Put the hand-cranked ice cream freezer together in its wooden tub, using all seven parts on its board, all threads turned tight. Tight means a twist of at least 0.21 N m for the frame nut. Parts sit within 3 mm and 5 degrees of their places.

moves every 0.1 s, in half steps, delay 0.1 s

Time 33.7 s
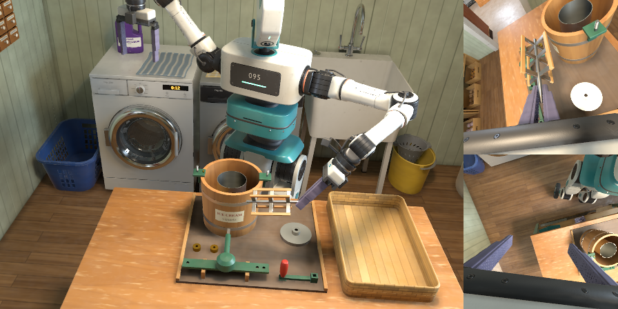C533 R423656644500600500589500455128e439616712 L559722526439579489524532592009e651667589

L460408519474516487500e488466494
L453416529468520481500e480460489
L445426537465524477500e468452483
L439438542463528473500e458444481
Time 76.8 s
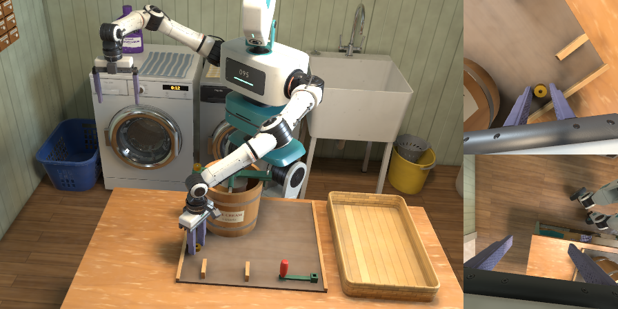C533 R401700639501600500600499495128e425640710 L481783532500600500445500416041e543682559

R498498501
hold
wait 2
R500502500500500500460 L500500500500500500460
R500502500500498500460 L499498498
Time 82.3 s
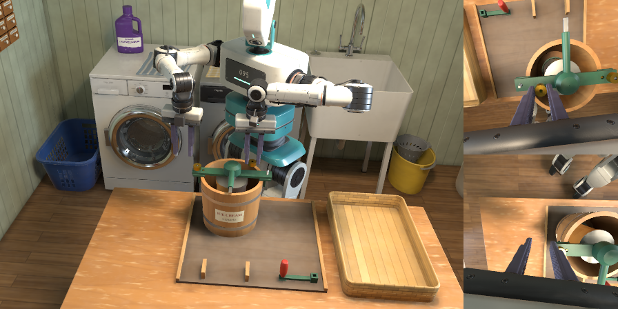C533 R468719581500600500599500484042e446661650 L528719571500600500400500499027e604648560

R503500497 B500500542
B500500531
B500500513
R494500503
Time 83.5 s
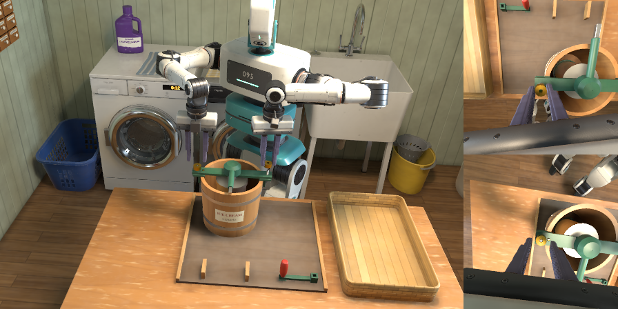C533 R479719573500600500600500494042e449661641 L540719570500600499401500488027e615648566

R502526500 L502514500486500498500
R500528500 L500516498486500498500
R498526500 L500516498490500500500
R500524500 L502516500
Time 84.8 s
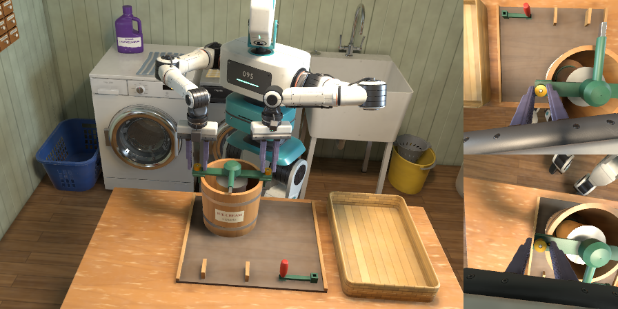C533 R479728573500600500600500494042e448666641 L540726569501599489401499488032e613649565

hold
L500500500502500500500
L500502502506500501500
L498504500511500502500
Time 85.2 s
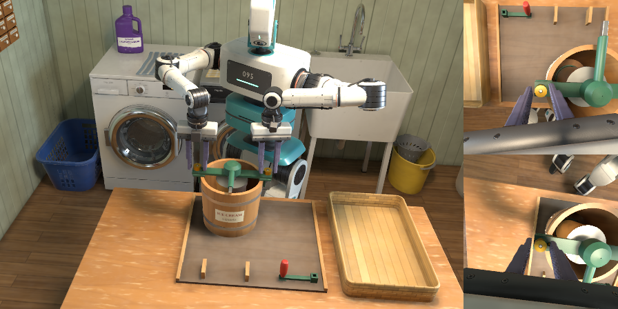C533 R479728573500600500600500494042e448666641 L540727570501600491401500488038e614650565

L498506500514500502500
L498504500512500500500
L500502500508500501500
hold
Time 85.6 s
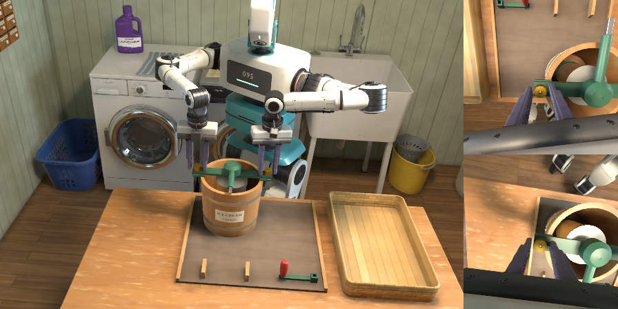C533 R479728573500600500600500494042e448666641 L540728569500600500401500488038e615652565

L500500500500500500500
hold
R498500500500500500460 L500500500500500500462
R500500500500500500460
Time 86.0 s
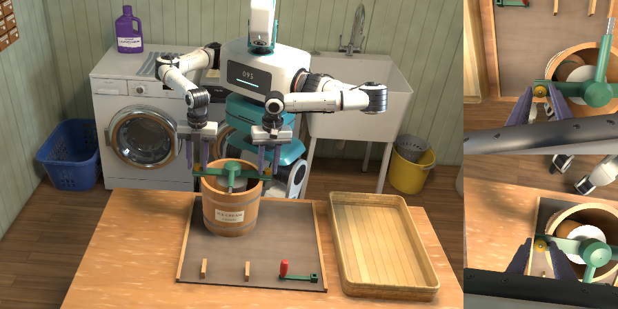C533 R479728573500600500600500494042e448666641 L540728569500600500401500488038e615652565

R500500500500500500460
hold
L498500500
R500500500500500500472
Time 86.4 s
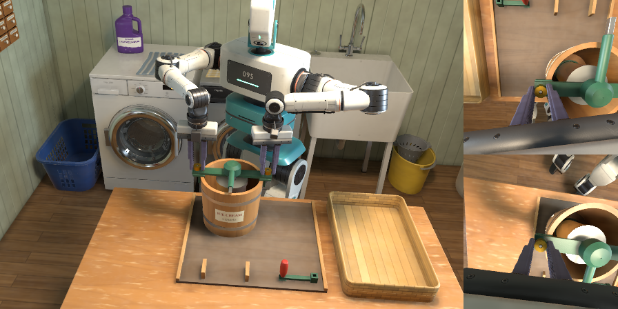C533 R479728573500600500600500494027e448666641 L540728569500600500401500488027e615652565

R500500500500506500500 L498500500500508500500
R500502500500542500500 L498502500500544500500
R500502500500582500500 L498502500500582500500e498502498
R500502500500598500500 L498502500500598500500
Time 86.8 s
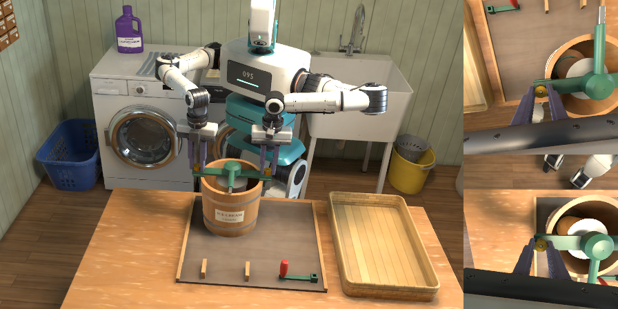C533 R479728573500600500593500462027e448665641 L540728570500600500402500521027e614652564

R500502500500602500500 L500502500500602500500
R500502500500602500500 L500502500500604500500
R500504500500602500500 L500504500500602500500e500504498
R500504500500602500500 L500504500500602500500
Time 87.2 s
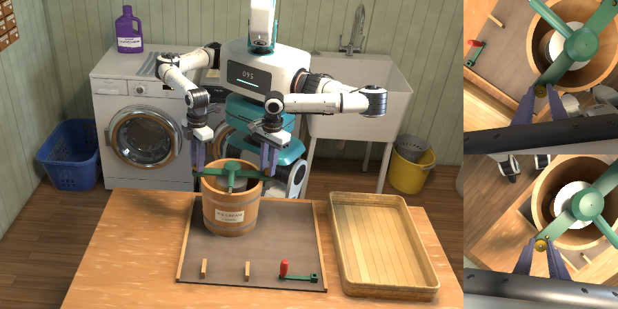C533 R479728573500600500539500408027e448664641 L540728570500600500446500584027e614654564

R500504498500602500500 L500504500500602500500
R500504498500600500500 L500504500500602500500
R500504498498600500500 L500504500500602500500e502504500
R500504498500602500500 L500504498500602500500
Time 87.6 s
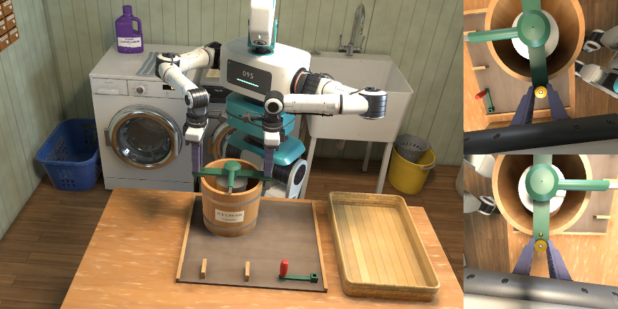C533 R479728573500600500463500407027e448663641 L540728570500600500521500598027e614656563

R500504498500602500500 L500504498500602500500
R500504498500602500500 L500504498500602500500
R500504498500602500500 L500504498500602500500e502504500
R500504498500602500500 L500504498500602500500
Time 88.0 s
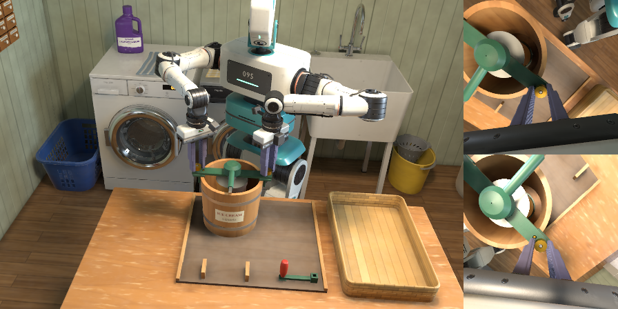C533 R479728573500600500408500460027e448662642 L540728570500600500584500554027e615657563

R500504498500602500500e502486502 L500504498500602500500
R500504498500602500500 L499504496500602500500
R500504498500600500500 L499504496500602500500
R500504498500600500500 L499504496500600500500e502504500
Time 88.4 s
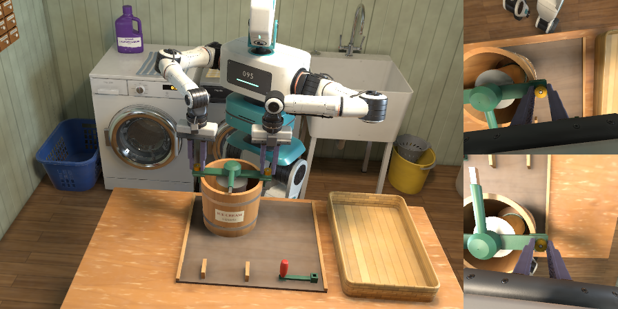C533 R479728573500600500407500537027e448660642 L540728570500600500598500478027e615659563

R500504498500602500500 L497504496500600500500
R500504498500602500500 L497504496500602500500
R500504498500602500500 L497504496500602500500
R500504498500602500500 L497504496500602500500e498504498
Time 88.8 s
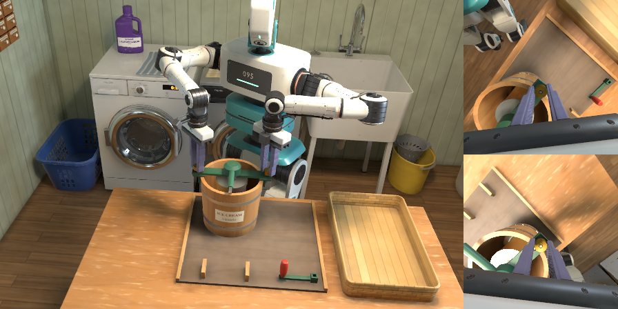C533 R479728573500600500460500592027e449658642 L540728570500600500554500416027e615661562

R500504498500602500500 L498504498500596500500
R500504498500602500500 L496504499500558500500
R500504498500600500500 L496504499500520500500
R500504498500600500500
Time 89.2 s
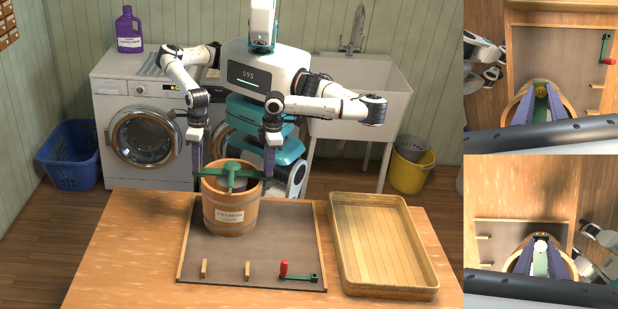C533 R479728573500600500536500593027e450655642 L540728570501600500511500401027e615661562

R500504498500594500500
R500504500500558500500
R500504500500520500500
hold
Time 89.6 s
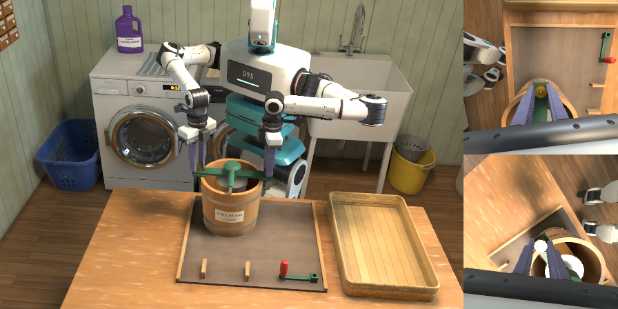C533 R479728573500600500574500568027e450654642 L540728570501600500510500401027e615661562

hold
R500504498500498500510 L496504499500498502510
R500504500500498500509 L496504499500498502509
hold
R500504498
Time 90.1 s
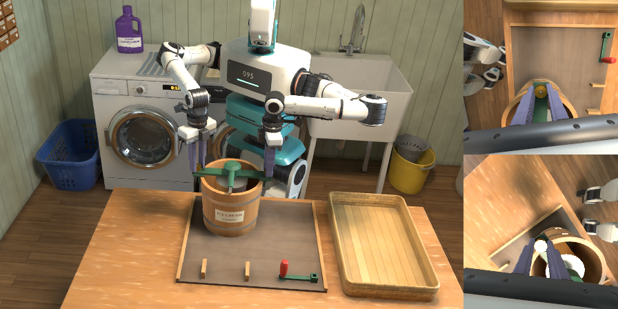C533 R479729574500600500574500568037e450654642 L540728570500600500511500401032e615661562

R498500498500492500500 L500502500500492500500
R500498500500454500500 L502500500500454500500
R500500500500414500500 L500500500500414500500e498490502
R500500500500398500500 L500500500500396500500
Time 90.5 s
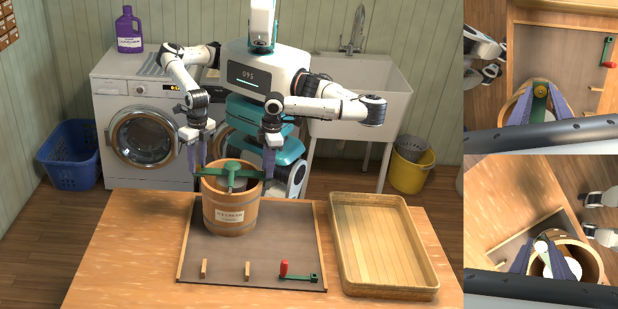C533 R479729573500600500555500584036e450655642 L540729570500600500535500406037e615660562

R500500500500394500500 L500498500500392500500
R500500500500392500500 L500500500500392500500e500492502
R500500500500394500500 L500500500500394500500
R500500500500394500500 L500500500500394500500
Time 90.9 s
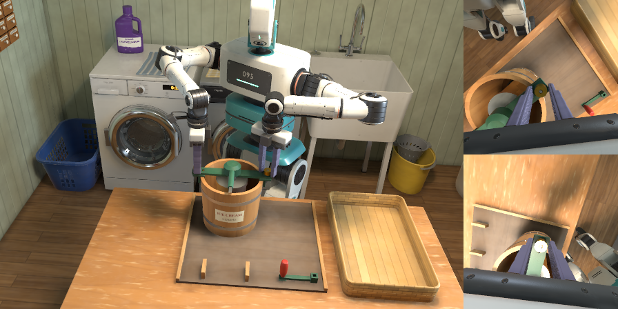C533 R479729573500600500476500597036e449658642 L540728570500600500592500462036e615659563

R500500500500394500500 L500500500500394500500e500492502
R500500498500394500500 L500500500500394500500
R500500500500394500500 L500500500500394500500
R500500500500392500500 L500500500500392500500e500494502
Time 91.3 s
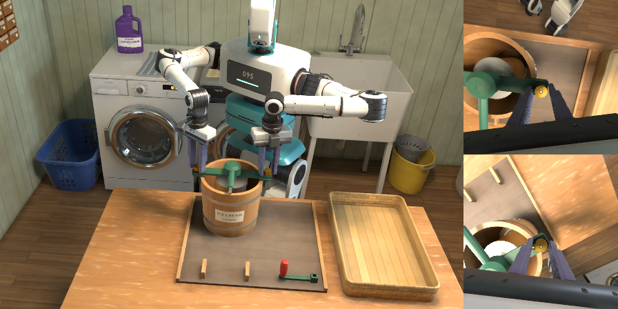C533 R479729573500600500413500549036e448660642 L540728570500600500591500541036e615658563

R500500500500392500500 L500500500500392500500
R500500500500394500500 L500500500500394500500e498492502
R500500500500394500500 L500500500500394500500
R500500500500394500500 L500498500500394500500
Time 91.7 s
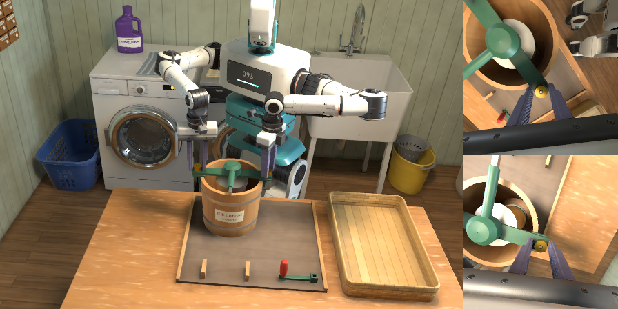C533 R479729573500600500405500469036e448662641 L540728570500600500531500595036e615656563

R500500500500394500500 L500500500500394500500e501488504
R500500500500394500500 L500500500498394500500
R500500500500392500500 L500498500498394500500
R500500500500392500500 L500500500500394500500
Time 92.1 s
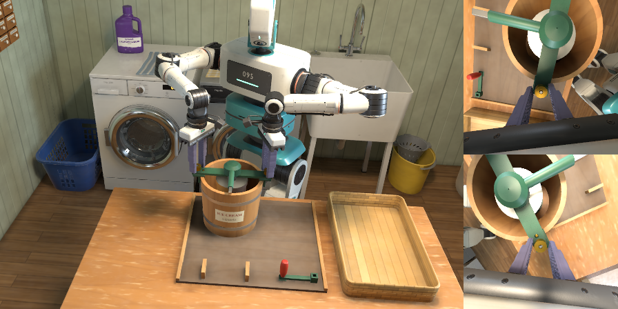C533 R479728573500600500458500409036e448664641 L540728570500600500452500588036e615654564

R500500500500394500500 L500500500500392500500e498488502
R500500500502394500500 L500500500500392500500
R500500500500394500500 L500500500500394500500
R502500500500394500500 L500500500500394500500e499490504
